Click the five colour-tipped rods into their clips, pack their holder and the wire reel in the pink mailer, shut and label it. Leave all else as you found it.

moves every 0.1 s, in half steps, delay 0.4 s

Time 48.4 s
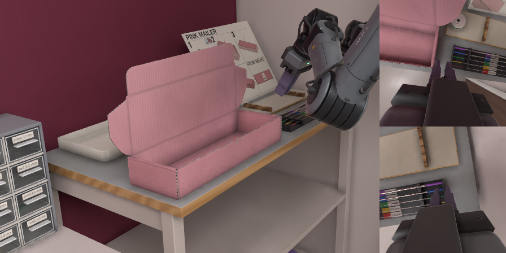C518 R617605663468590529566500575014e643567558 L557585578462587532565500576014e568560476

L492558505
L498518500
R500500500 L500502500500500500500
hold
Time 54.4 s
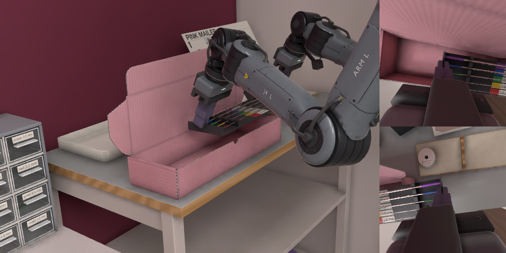C518 R556589598466590527562500578004e633573524 L496589522466590528562499578003e553568430

R437504434500500500500 L433502436498500500500
R451522449 L449522451
R469544467 L467546467500500500500
R488560483 L486562483
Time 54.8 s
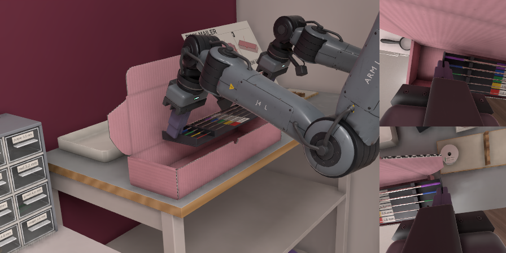C518 R541590582467590528564499577004e635572531 L480590507467590528564499577003e556569428

R498564496 L495564494
R500554500 L498554500
R500542502 L500540502
R500532502500500500500 L500532500
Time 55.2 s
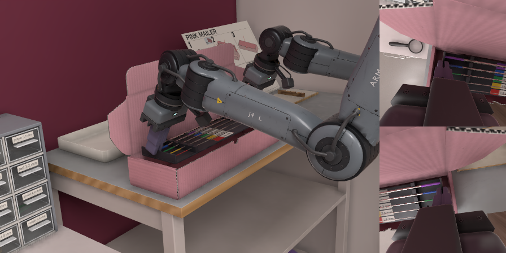C518 R534597574467590528564499577003e633572532 L472597499467590528564499577003e556570427

R500526502500500500510 L500526500500500500510
R500516502500500500507 L500514500500500500507
hold
hold
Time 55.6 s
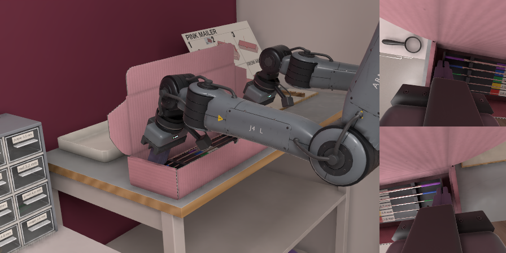C518 R534608573467590528564500577003e634573526 L472608499467590528564500577003e556570424

hold
hold
R500492498 L500492500
R500456500 L502456500
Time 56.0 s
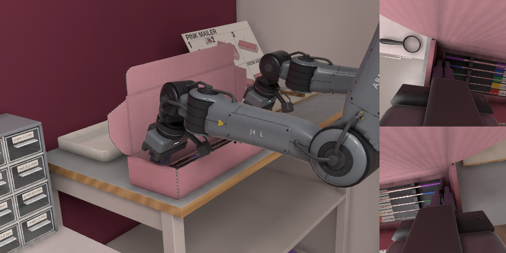C518 R534611574467590528564500577010e634573524 L472611499467590528564500577013e556570423

R500426502 L504424498
R500444502 L502442500e493496507
Le481496496
Le479496490
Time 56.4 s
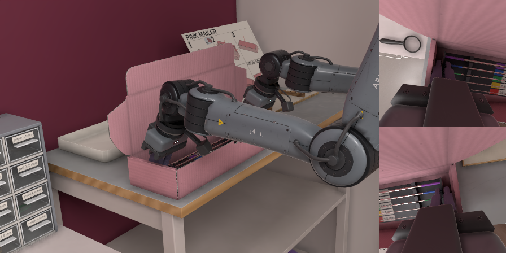C518 R534607573467590528564500577010e634573526 L472607499467590528564500577010e557570424

Le479494492
Le477492492
L500500502e475492492
R500500500 Le473490491
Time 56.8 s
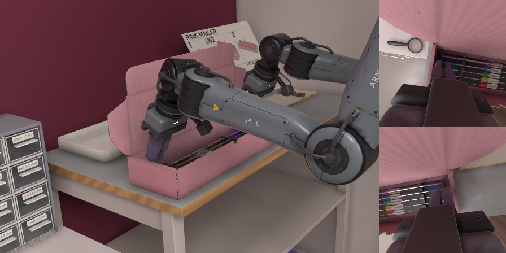C518 R534600573467590528563500577010e633573529 L473600499466590528564500577010e554570424

Le471488491
Le467488489
Le465486487
Le462482486
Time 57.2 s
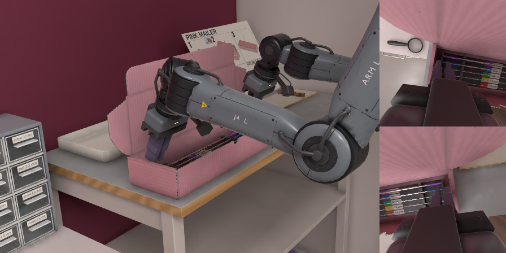C518 R534600574467590528564500577010e633573529 L473599499466590528564500577010e549568422

Le458478482
Le456476478
Le454472479
Le453468477
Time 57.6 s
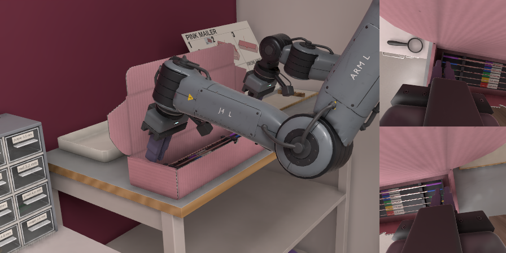C518 R534600574467590528564500577010e633573529 L473599499466590528564500577010e542565419

Le453466477
L500498502e451462477
Le454460479
Le456456480
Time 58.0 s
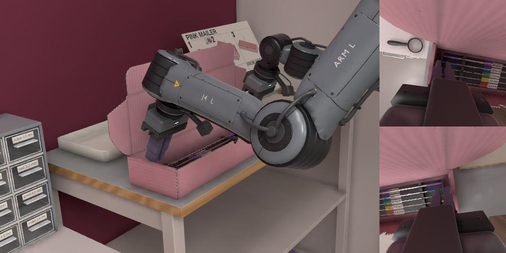C518 R534600574467590528564500577010e633572529 L473600499466590528564500577010e530558413

Le443442476
Le454446480
Le463452488
Le463450490
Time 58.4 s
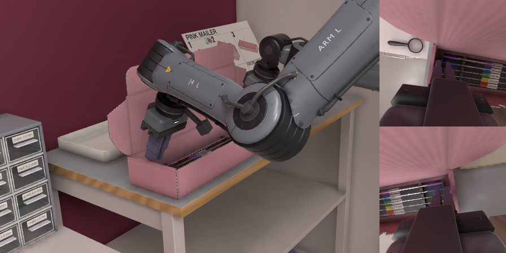C518 R534600574467590528564500577010e633573529 L473599499467590528564500577010e524553410

Le465450491
L500500498e467448495
Le476458498
Re489498495
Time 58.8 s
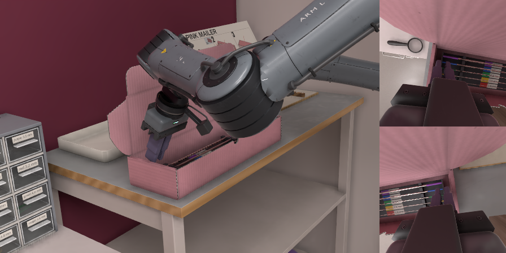C518 R534600574467590528564500577010e633572529 L473599499466590528564500577010e511538406

hold
R498500498e481498494
Re477496494
Re477496494
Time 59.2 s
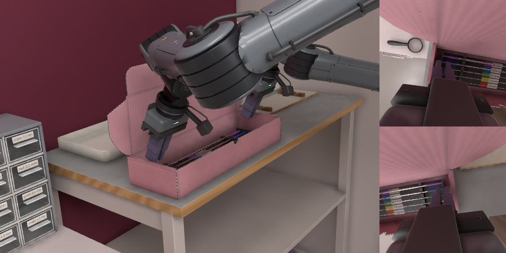C518 R534600574467590528564500577010e633573530 L472599499466590528564500577010e506530405

R500500500500500500540e479496494 L498500500500500500516
R504478504500500500540e488494519 L502478500500504500500
R509444513500496500540 L504442498502510500500e485468489
R519440528500486502540 L500428498502518502500e482458480
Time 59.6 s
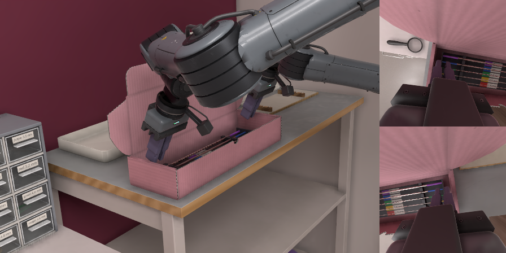C518 R534600574467590528563500577010e629572528 L473599499467590528564500577010e506530405

R530468541500474504540 L502438498502528502500e487466475
R543494546500468504540 L503446494502534500500
R547504550500466504540 L501448494504536500500
R548504558502466504537 L502448500504536500500
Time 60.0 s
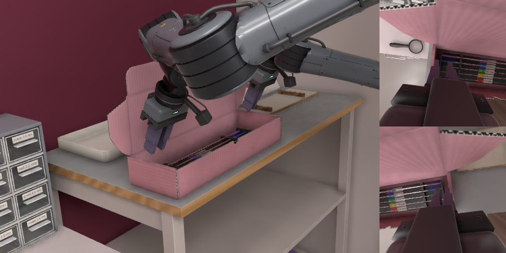C518 R535592576465590527561500579019e627570532 L473591499468590531568499574026e504527404

R550504557502468504500 L502448500504536500500
R546504554502468504500e449484493 L502448496504536500500
R537506551503466506500e452482519 L502446496504536500500
R519506550500466504500e453478531 L502448496504534500500
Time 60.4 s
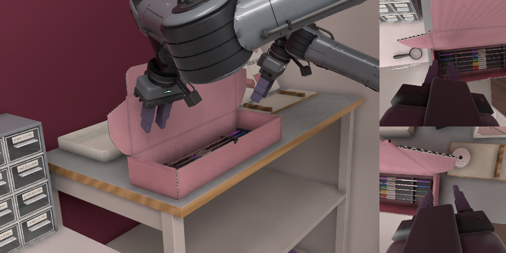C518 R546590588456588516537502593066e622571516 L474577498478588541586498551026e502519397

R503510546500466504500e455474537 L502448498504534500500
R484514540502466504500 L504450496502536502500e493466493
R467516535502468504500 L501448494504536502500e491456493
R453518533500468504500 L500450496504534500500e492452497
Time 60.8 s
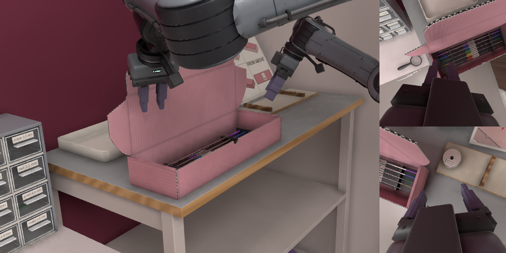C518 R554592599450586504512503599088e610567518 L474566497490587548597497525026e501513394

R443518532500466504500 L500454498502534500500e491450507
R439518532503466506500 L496460504502536500500e490456521
R439520530503468506500 L491464509504536500500e489456529
R446528520500476504500 L485470514504536500500e490452539
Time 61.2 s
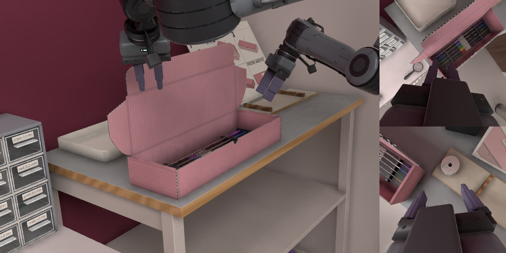C518 R547596607447585490485502599088e600559528 L475554496503586552600497498026e499504393

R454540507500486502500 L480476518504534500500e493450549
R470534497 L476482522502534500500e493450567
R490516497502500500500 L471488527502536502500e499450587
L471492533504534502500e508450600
